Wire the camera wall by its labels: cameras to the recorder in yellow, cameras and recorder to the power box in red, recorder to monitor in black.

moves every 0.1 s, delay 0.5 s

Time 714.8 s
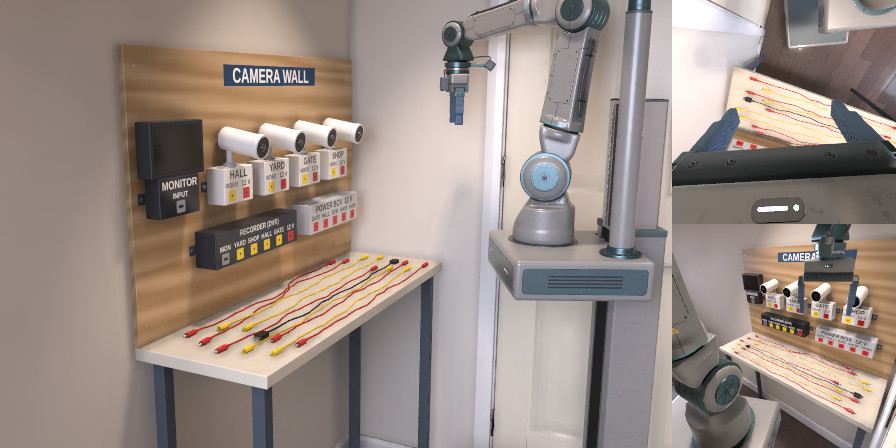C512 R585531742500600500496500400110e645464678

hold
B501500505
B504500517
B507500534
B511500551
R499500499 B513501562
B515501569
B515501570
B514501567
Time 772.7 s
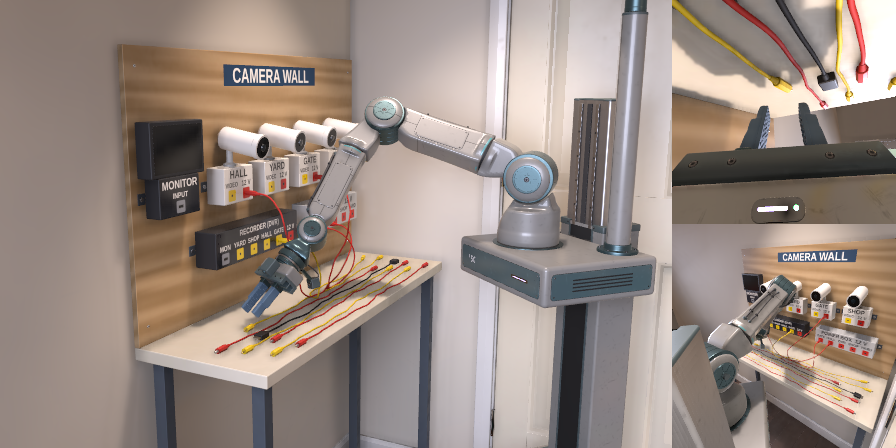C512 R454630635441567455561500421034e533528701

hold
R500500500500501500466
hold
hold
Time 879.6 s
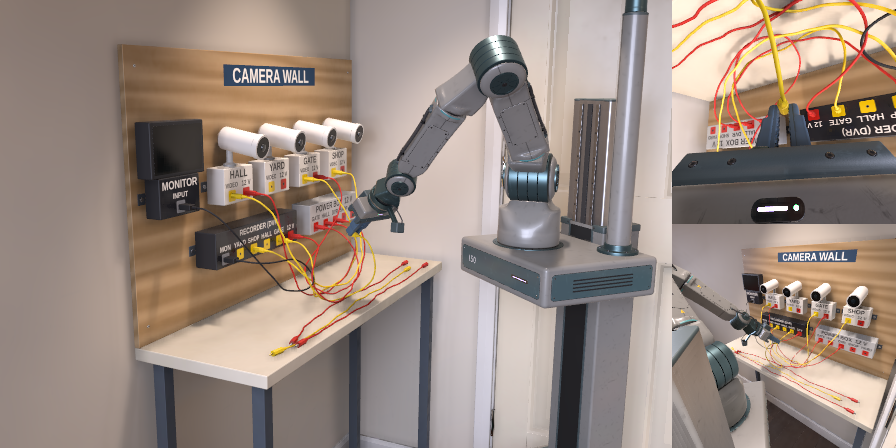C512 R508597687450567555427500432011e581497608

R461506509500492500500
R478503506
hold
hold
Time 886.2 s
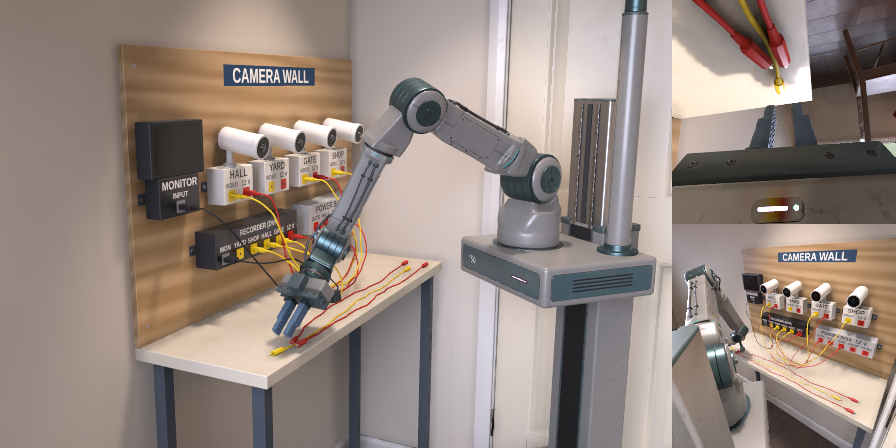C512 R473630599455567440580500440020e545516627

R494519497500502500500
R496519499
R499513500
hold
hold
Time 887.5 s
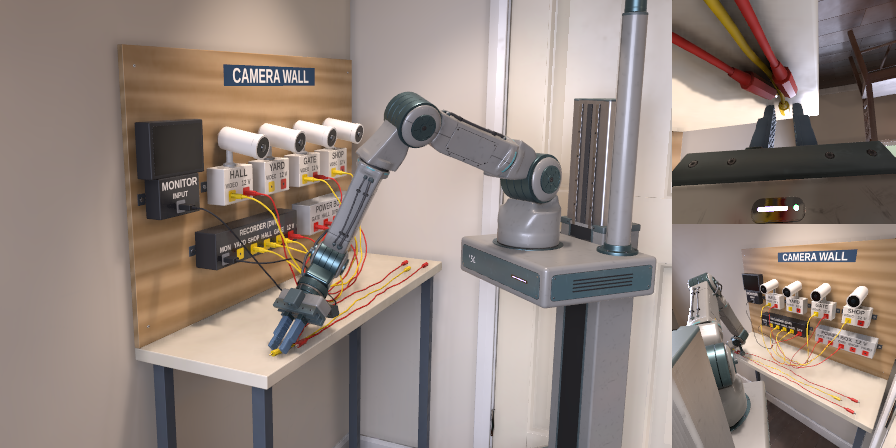C512 R471638598454567441578500438011e542523625

R500463501
R499452505500502500500e517462508
R498453508500505500500e520463507
R497460511500511500500
R496467513500516500500
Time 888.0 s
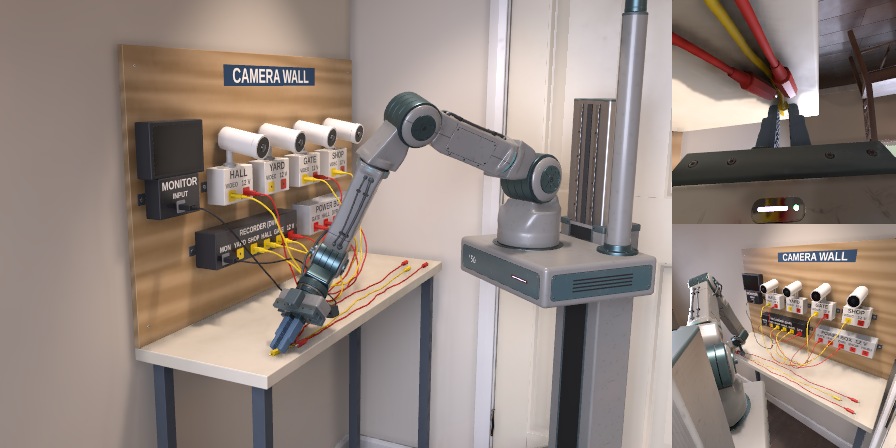C512 R471637598454567442578500438011e543521626

R495472514501518500500
R495474515501519500500
R496476515500519500500
R496478515500519500500
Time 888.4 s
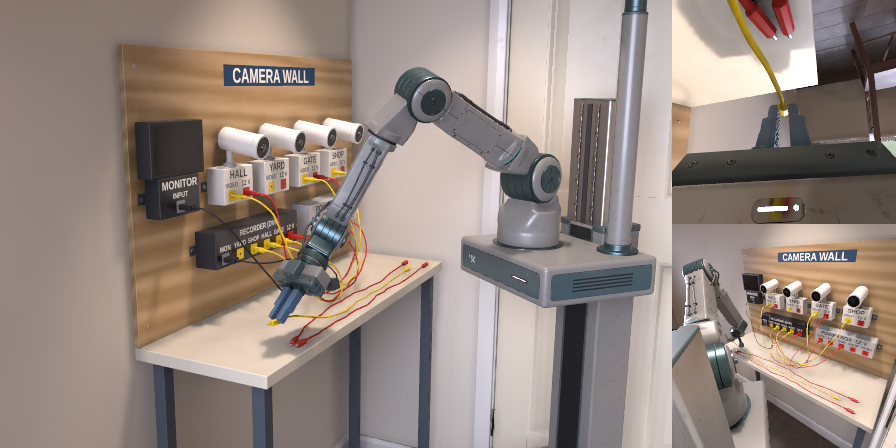C512 R471618601450567444575500434011e551505629

R496479516500519500500
R496480517500519500500
R496481518500519500500
R495483520501519500500
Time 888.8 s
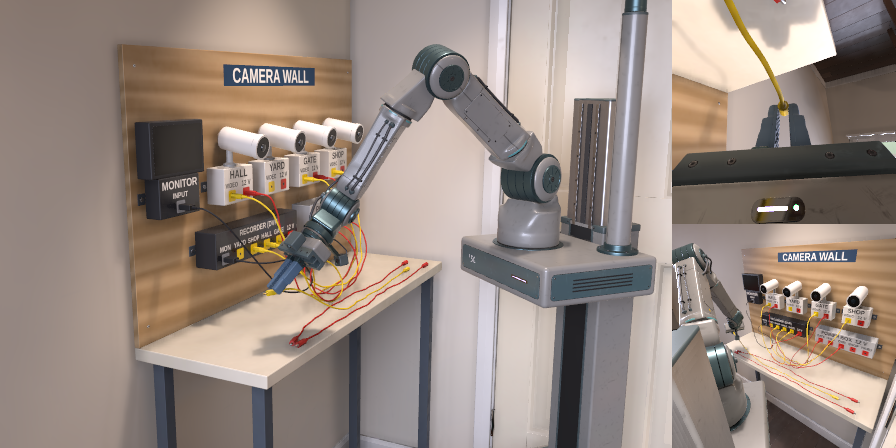C512 R469606607437567460554500416011e560496628

R494485522501518500500
R494488524500518500500
R493492526500519500500
R492496526501519500500
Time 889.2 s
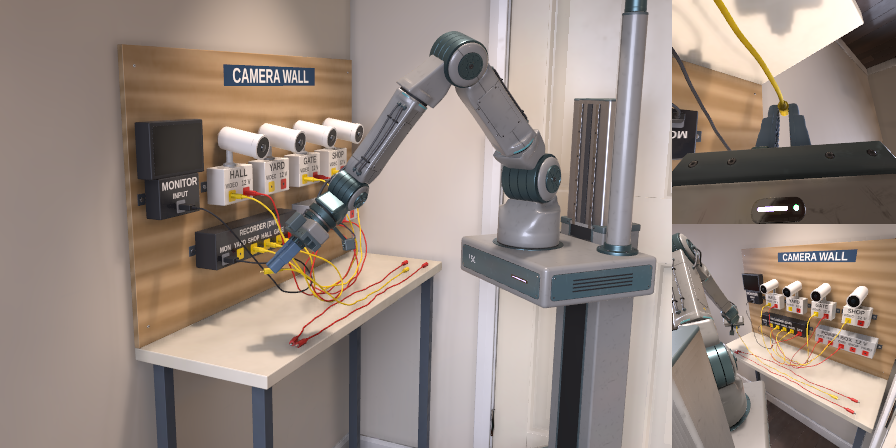C512 R468597614429567478529499404011e569491625

R491500527501519501500
R491503529500519501500
R492506530500519500500
R493510531500518500500
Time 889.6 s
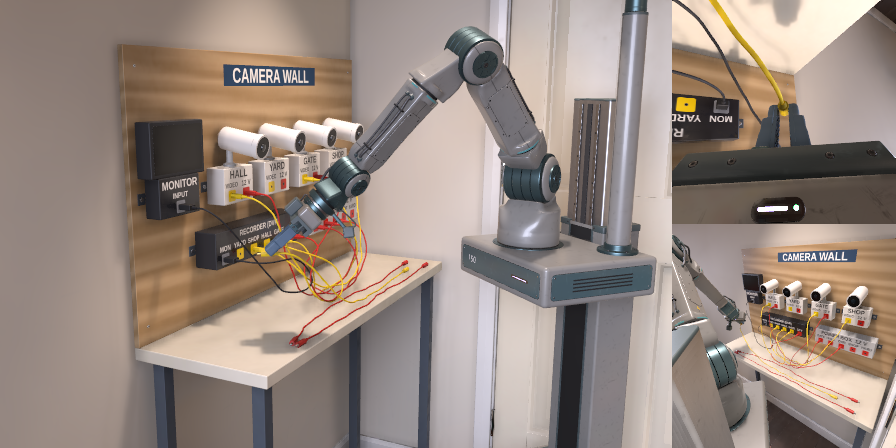C512 R465591624426567498502499400011e574492620

R492516534500515500500
R492520537500511500500
R493521537
R494520530
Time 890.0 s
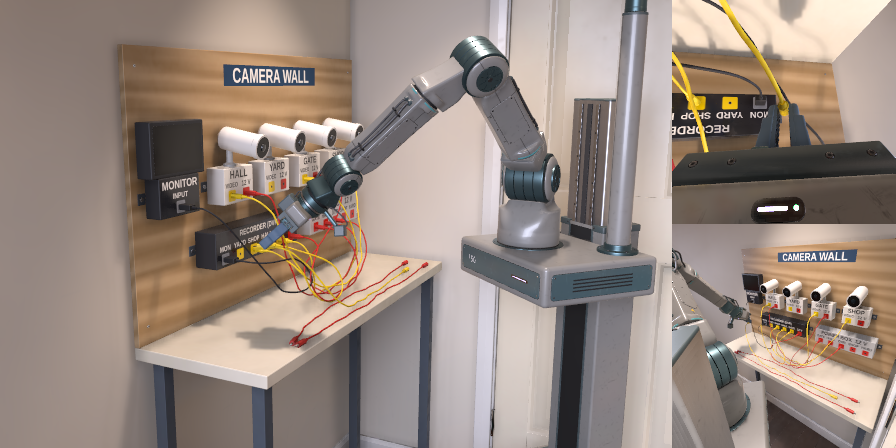C512 R462591636428567519473500404011e573499612

R497512517500500500500
R499504506
hold
hold
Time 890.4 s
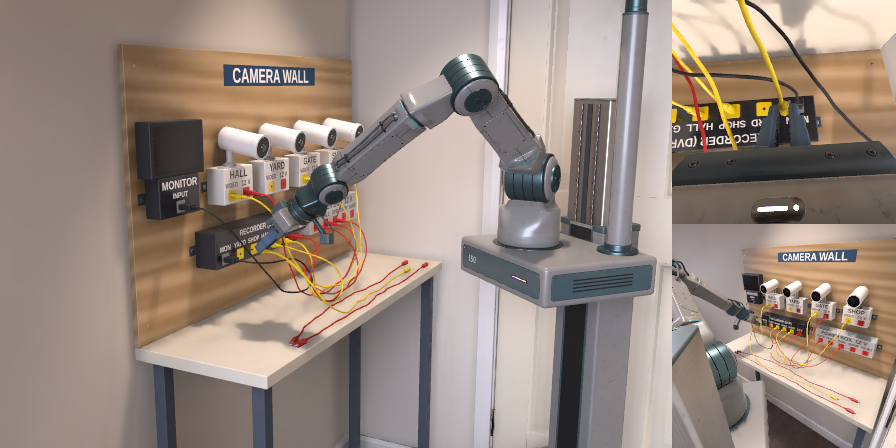C512 R459597649434567533456500410011e567506610

hold
R495499503
R490498507
R488499508
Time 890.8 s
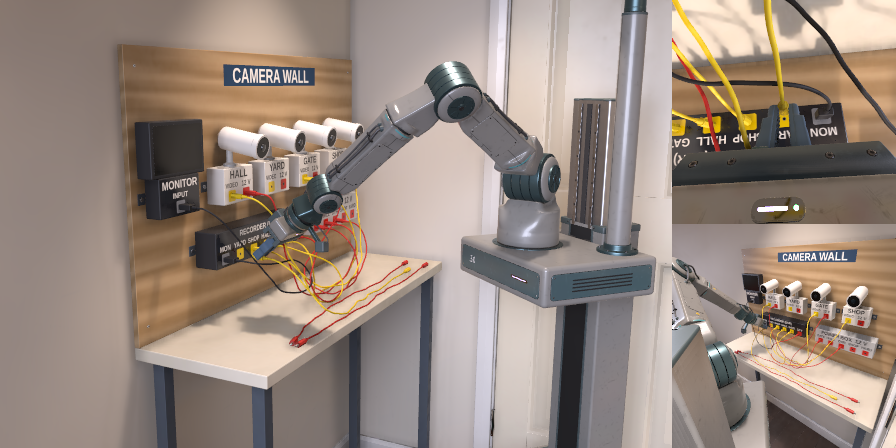C512 R457603657434567533454500411011e561509613

R489499506
R491499505
R492499504
R492500504
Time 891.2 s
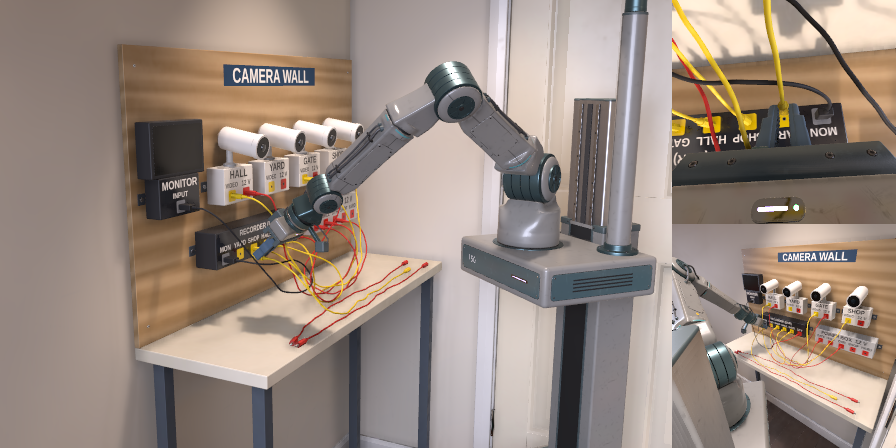C512 R456602658434567534455500411011e560509614

R492500504
R490500505
R488499506
R488499505
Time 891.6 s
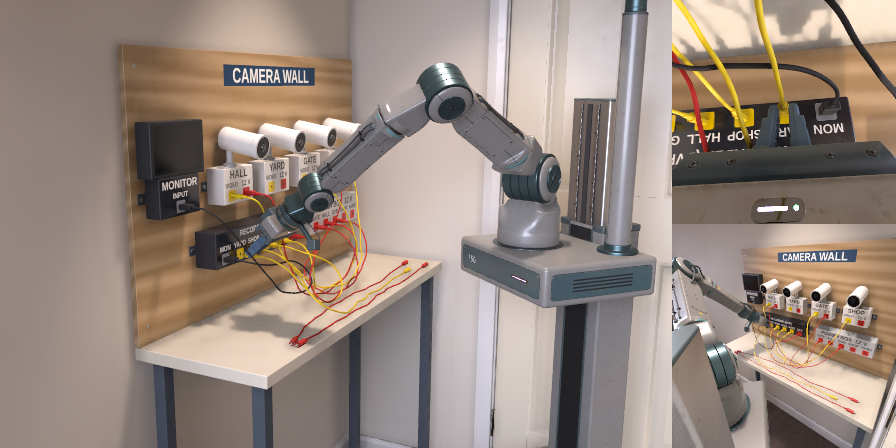C512 R452602660434567534455500411011e556509617

R490499505
R492499504
hold
R493499504
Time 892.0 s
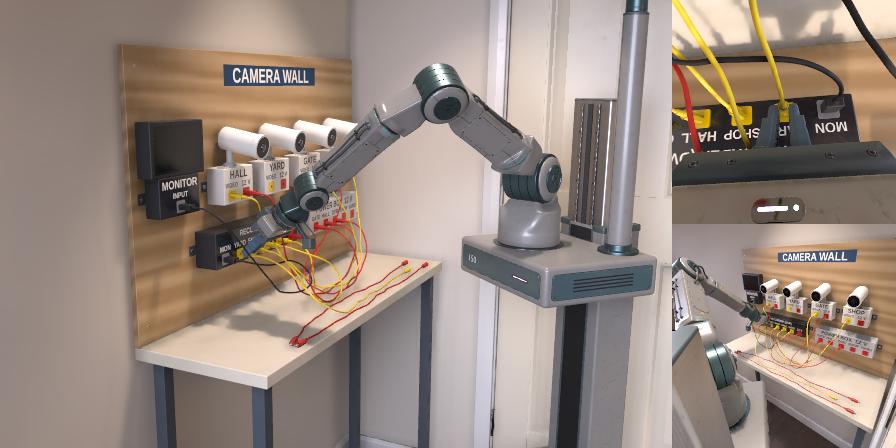C512 R450602662435568534454500411011e554510620

R497499502
R501499500
R501499500
R501499500
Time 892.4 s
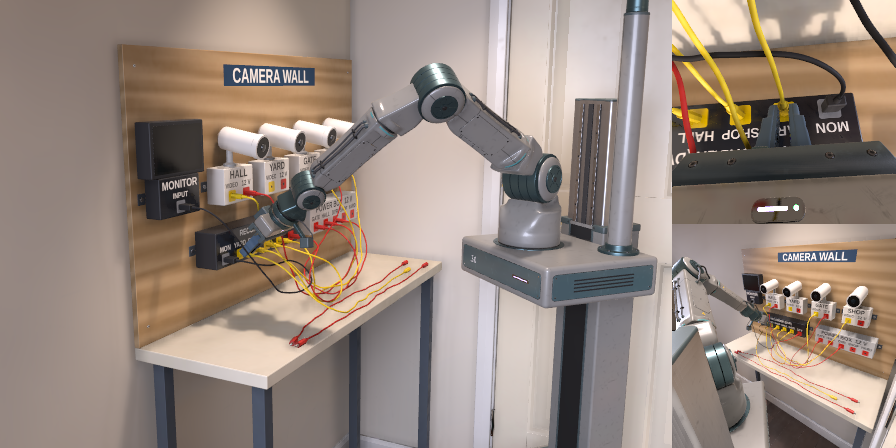C512 R449602662435568533454500411011e554509620

R501499500
hold
R501499500501500500512
R501499499
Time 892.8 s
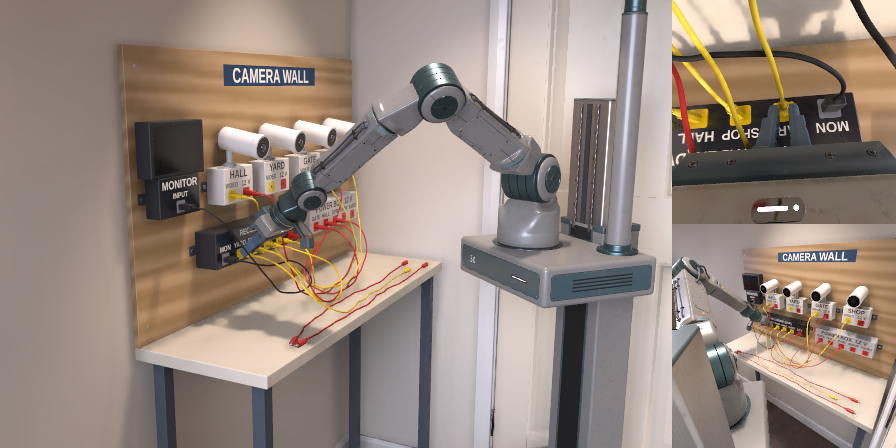C512 R449602662434568533455500411011e555509620

hold
hold
R500501501
hold
hold
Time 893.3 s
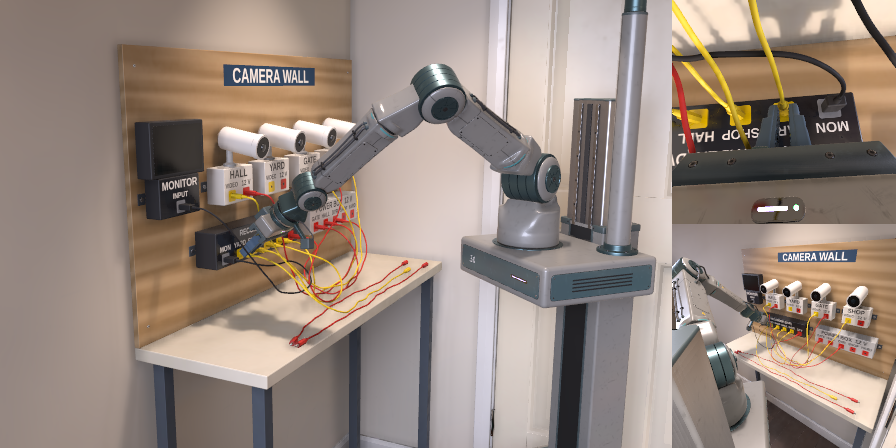C512 R449602662434567534455500411023e555510619

hold
R516494492
R533488484
R545487479
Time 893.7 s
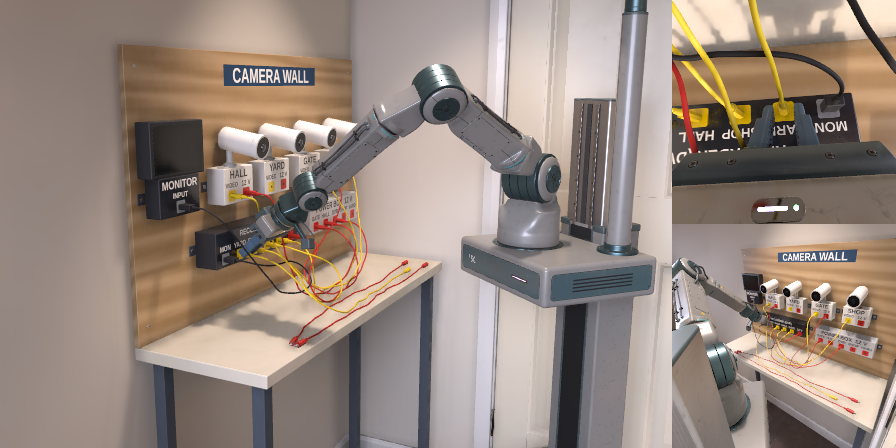C512 R449602662434567534455500411023e555510619

R548490480
R550493480500501500500
R552492482500502500500
R552488489500505500500
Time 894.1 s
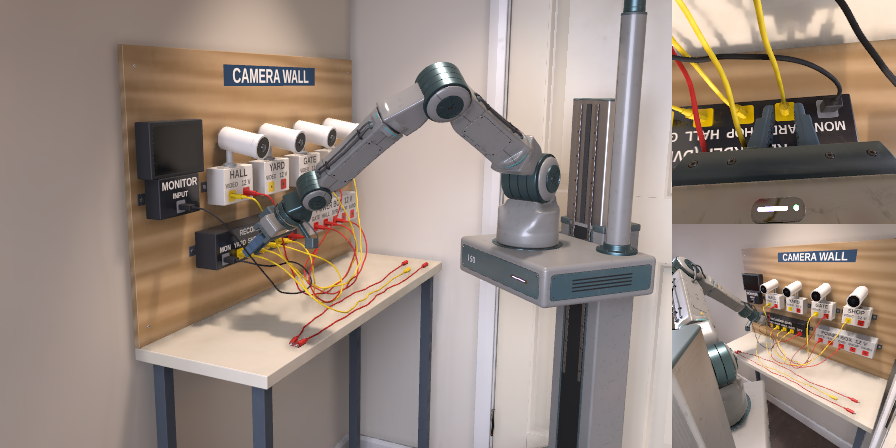C512 R456600658434567534455500411023e561507615

R550483499500509500500
R543477514500512500500
R535471528500514500500e531485503
R528471540500514500500e521483509
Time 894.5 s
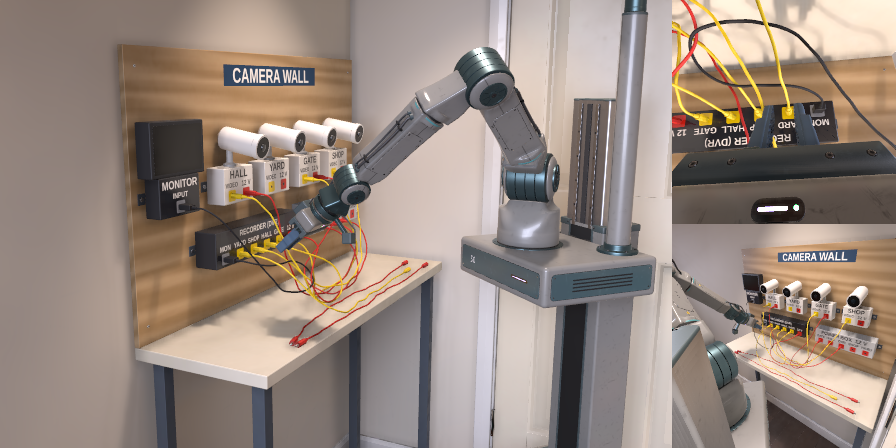C512 R478596650434567534454500411023e581501605

R525473545501515500500e514486509
R525477547501515500500e508490508
R526482548501515500500
R528489550500516500500
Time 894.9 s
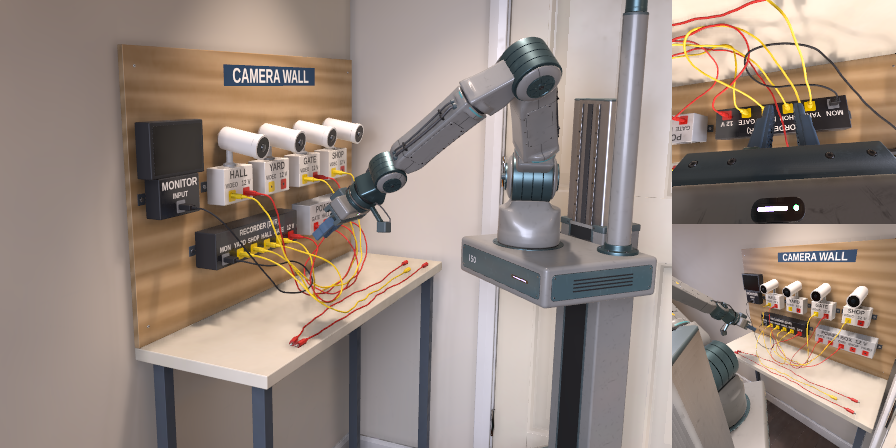C512 R497586654440567544441500419023e599496602

R529494550500516500500
R529498550500516500500
R529499550501517500500
R530499550501517500500
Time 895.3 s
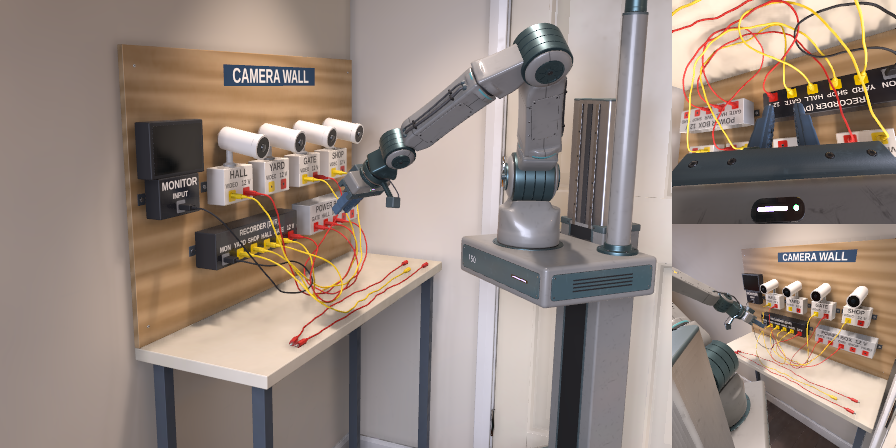C512 R508577674451567556425500434023e603490606

R530500550500517500500
R530500550500517500500
R530500550500516499500
R530500548500516499500
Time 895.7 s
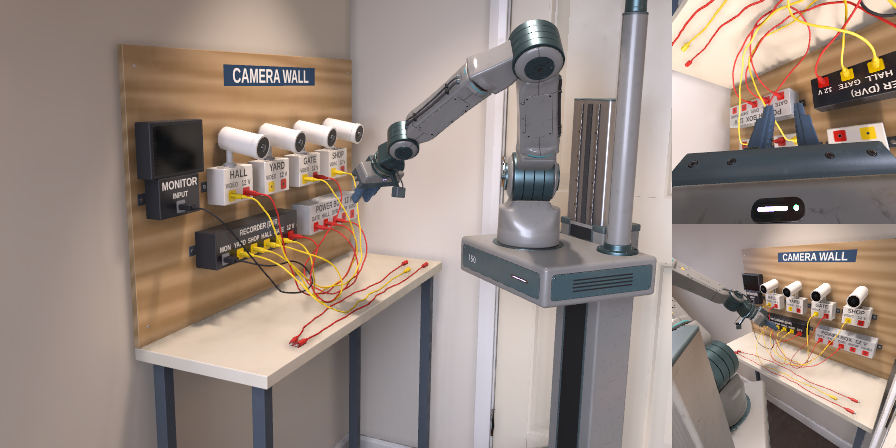C512 R520575696466567566411500454023e598490608

R530500548500516500500
R530500549501515500500
R530500548501515500500
R529504547500515500500
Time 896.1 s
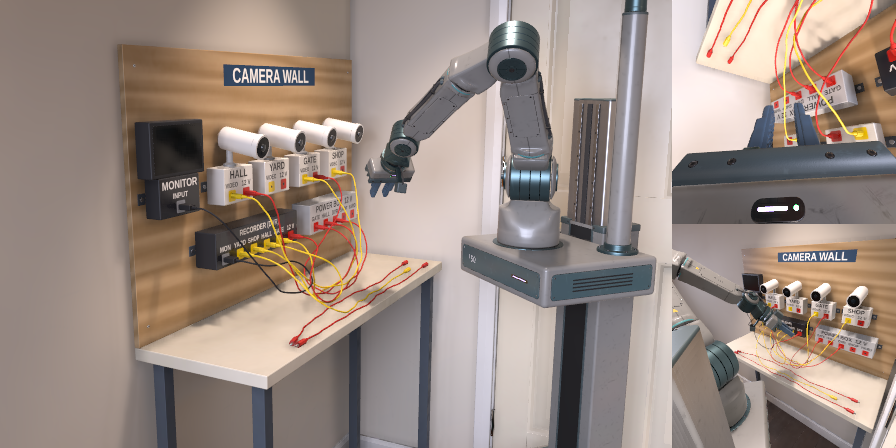C512 R532575715481567572403500474023e590490612

R527511546500514500500
R523524540500513500500
R518537531500513500500
R511546519501511500500
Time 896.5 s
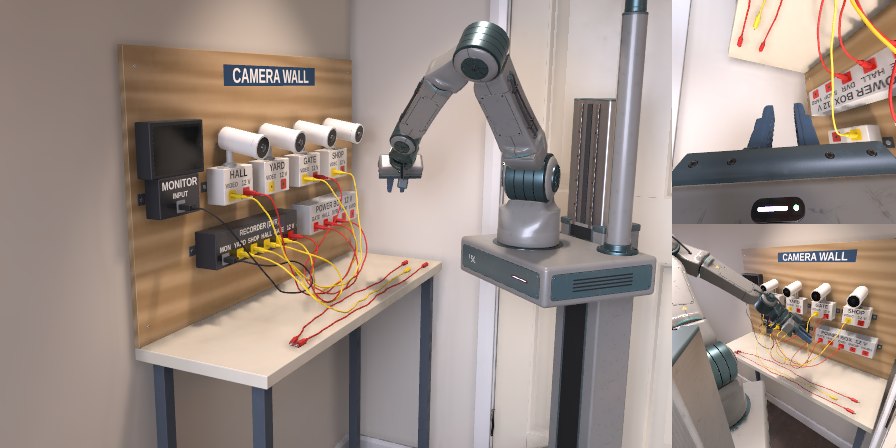C512 R547575738500567574400500500023e572489624

R505552509501510500500
R501555503500506500500
R499555501
R497554502
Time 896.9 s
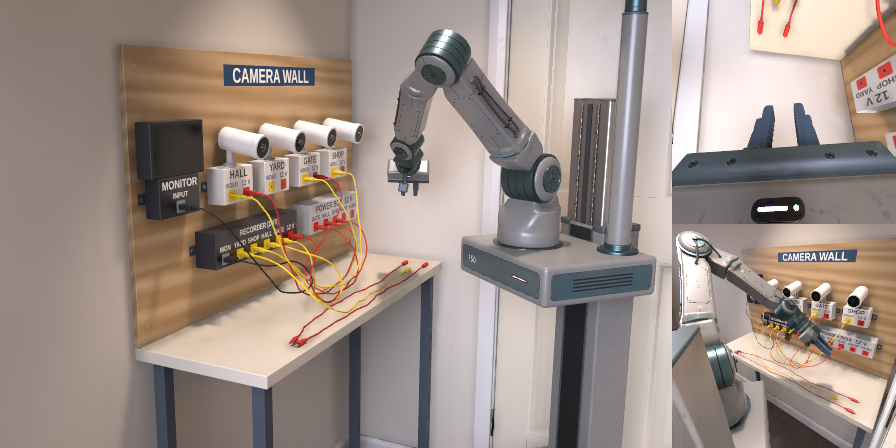C512 R557585756515567573402500520023e554495641

R495553502
R493547503
R492537503
R495521502
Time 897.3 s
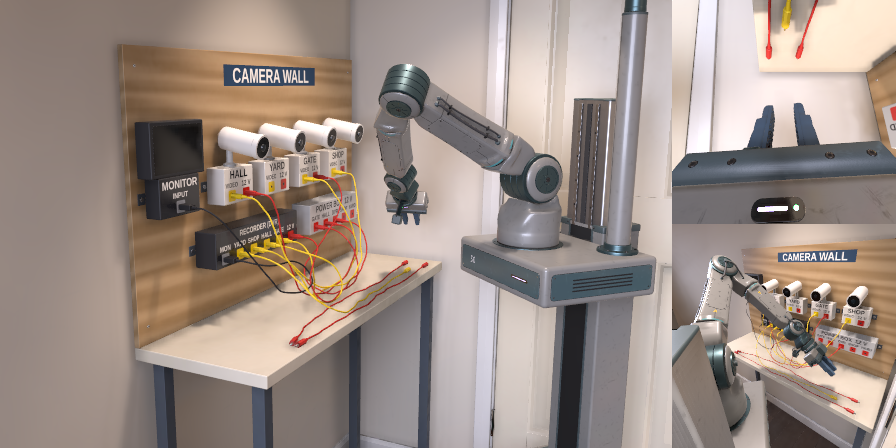C512 R558608758522566571405500530023e537513649

hold
R500500500
hold
hold
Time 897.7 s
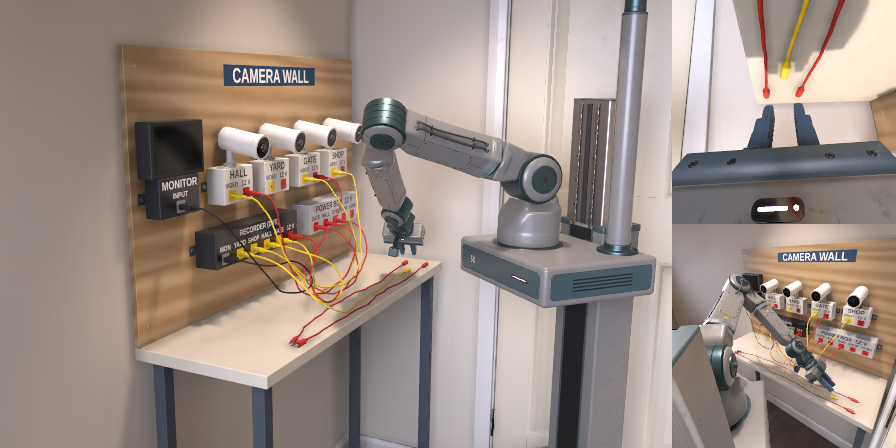C512 R555629760522566571405500530023e529530653

hold
R500499500
hold
R500499500
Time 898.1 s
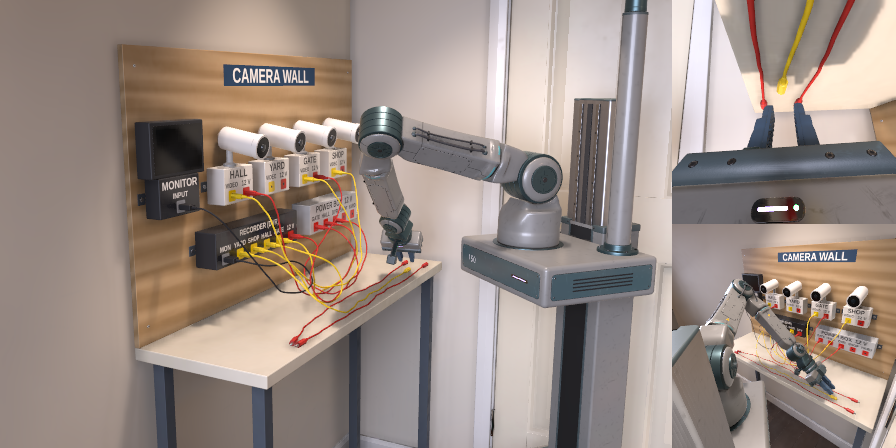C512 R554630760522567571404500529023e528532654

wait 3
R502509504
R503518508
R502521507
R500517503
R500509500
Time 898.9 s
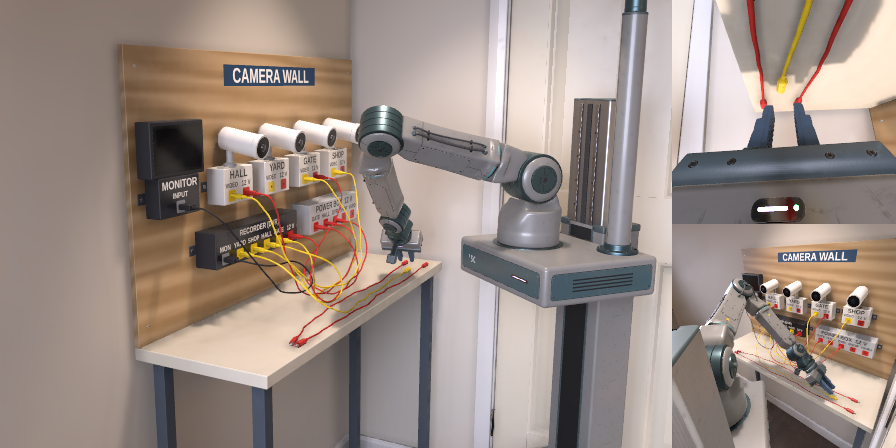C512 R554630760522567571404500529023e528531654

hold
hold
R500500500499500500477
hold
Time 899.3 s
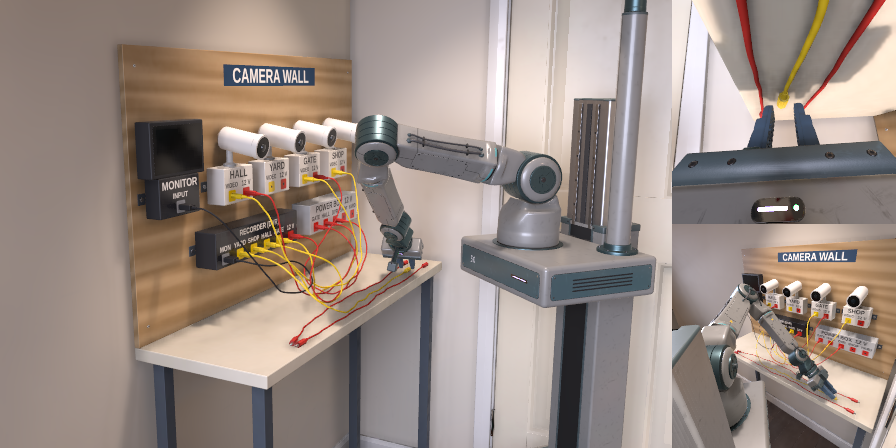C512 R555638762522567571404500530023e526538658

R500500500
hold
hold
hold
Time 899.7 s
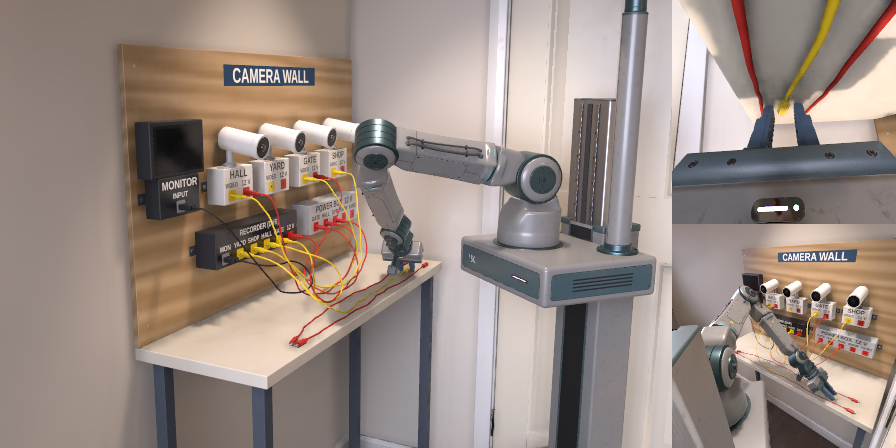C512 R555638762522567571404500529018e526538659

R500482500501499500500
R499463499501498499500
R497451498501495497500
R493448497502491494500
R490447496504488493500
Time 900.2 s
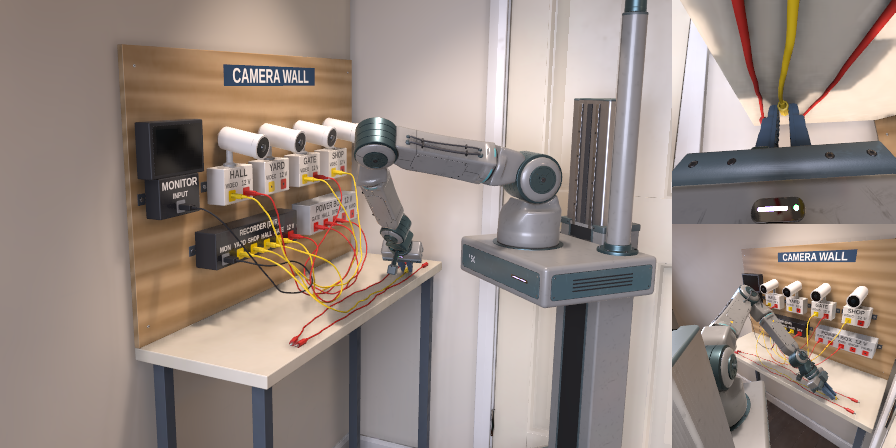C512 R555638762522567571404500529011e526538659

R488447494504487492500
R486448491504487491500
R484450487504486491500
R481454480505486491500
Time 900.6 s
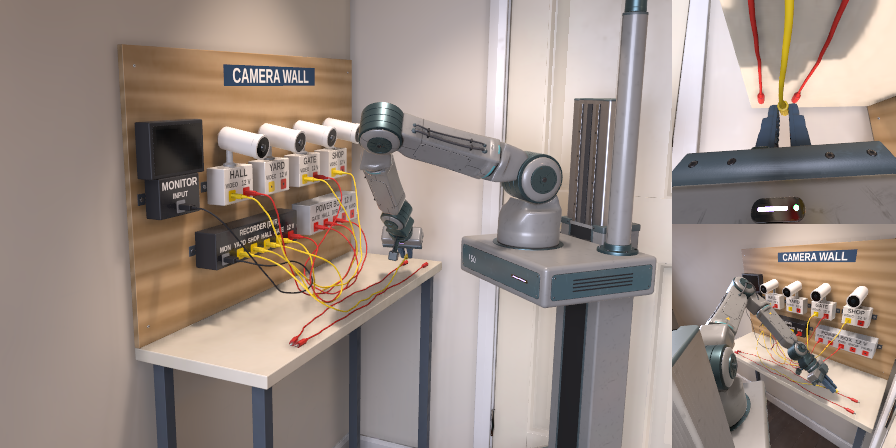C512 R554622762520566573403503524011e531523652

R479459473505485491500
R476467466505485491500
R475474462505485491500
R475478460505485490500e536499458
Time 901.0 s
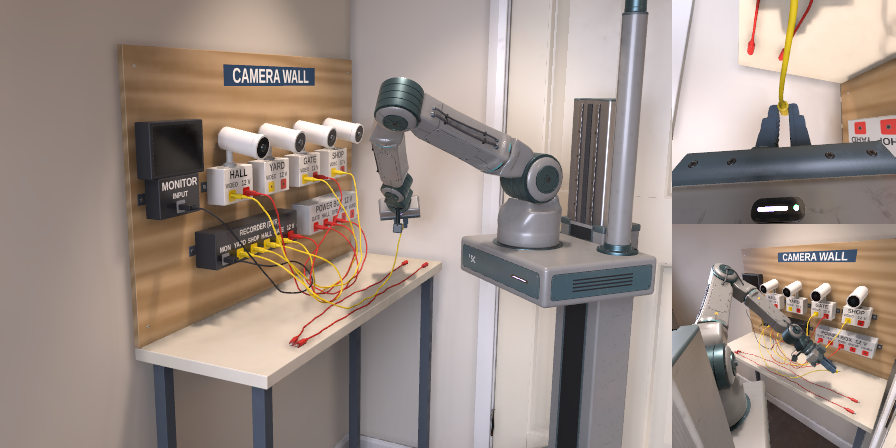C512 R549600758512560579401514505011e542512638

R475480459504485490500e538497464
R475481459504485491500e539497468
R475482458504484491500e539498472
R475481458504484491500
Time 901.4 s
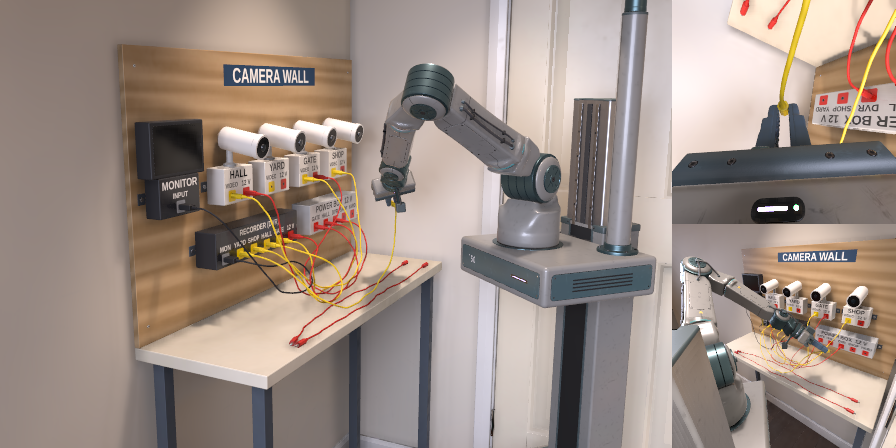C512 R540584746502554584405527485011e556509618

R474481459504485491500
R471483459504485491500
R468485460504485491500
R462488464504485491500
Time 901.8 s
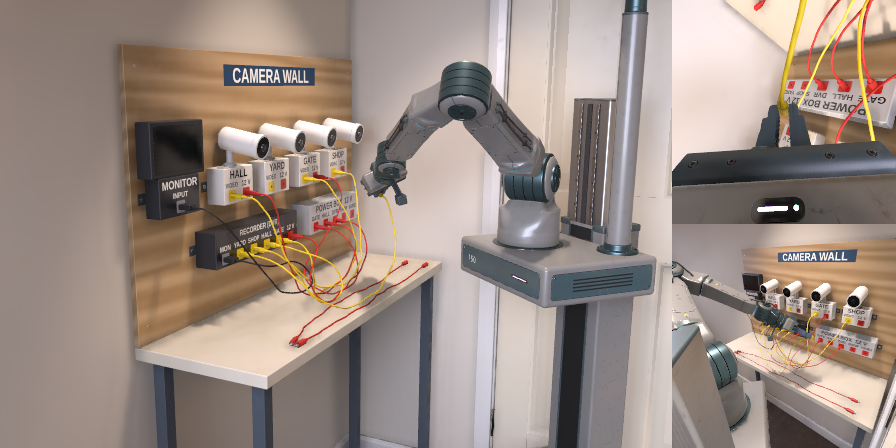C512 R529575728489549586416542466011e573508604

R456492469504486491500
R451497476504486491500
R448502483503486492500
R447505488503487493500
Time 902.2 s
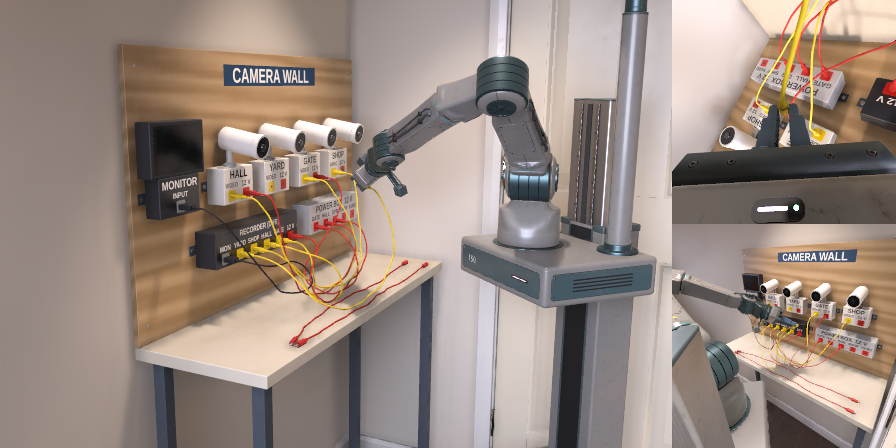C512 R517567710476547585432554451011e587505599

R447507491503488494500
R453507493502491495500
R463506496501494496500
R480503498
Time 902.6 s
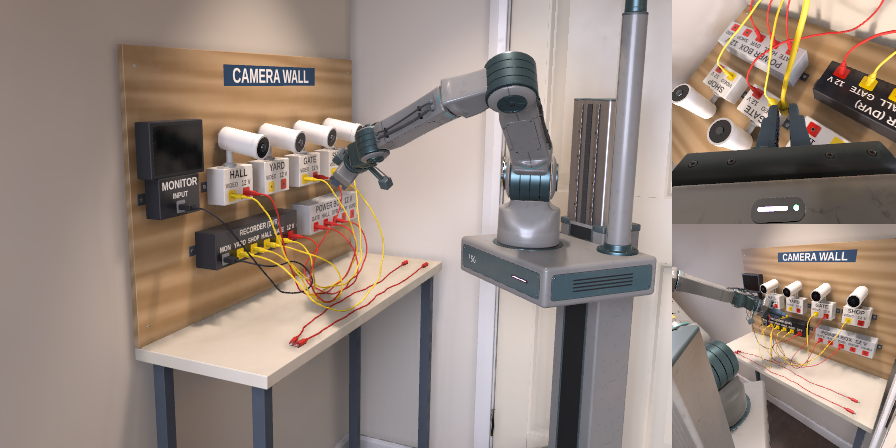C512 R498564697465546582452566442011e583504601

R494501500
R500500500
hold
hold
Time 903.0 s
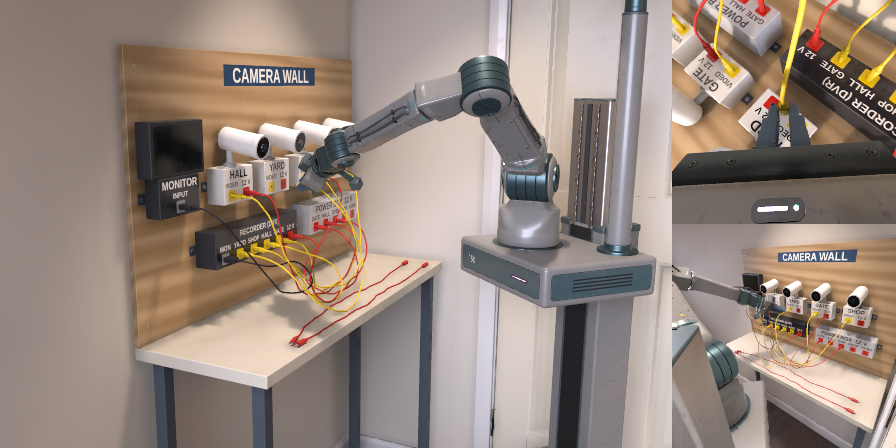C512 R479567694457546578465571439011e574506605

hold
R494500503
R488499505500500501500
R487499506
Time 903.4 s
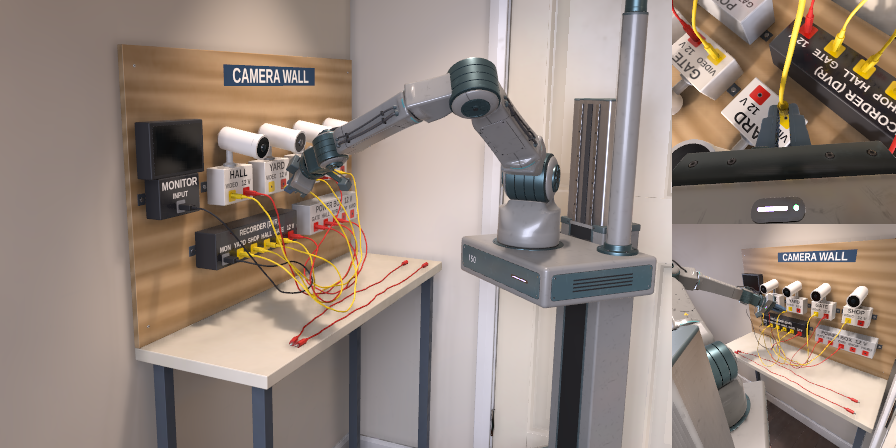C512 R474568694456546577468572438011e570507607

R489499505
R491500505
R492500505
R492500504
